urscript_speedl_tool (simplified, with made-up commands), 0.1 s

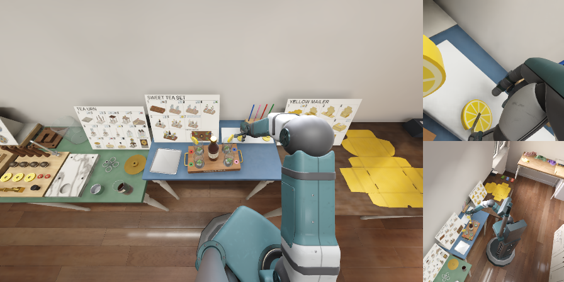R 195 742 518, 0 100 1, 0 -1 100, 43, tips 15 7 124, 15 86 125, 6 44 74. Base. Head 44 57. Camera 792, 0 84 54, 100 0 0

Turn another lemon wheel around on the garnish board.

speedl(in_tool([0.000, 0.000, 0.000, 0.00, 0.00, 0.00]), a=5)
rq_move(143)
set_thumb([0.000, 0.000, 0.000])
set_index([0.000, 0.000, 0.000])
set_middle([0.000, 0.000, 0.000])
set_base([0.000, 0.000, 0.00])
set_head([0.00, 0.00])
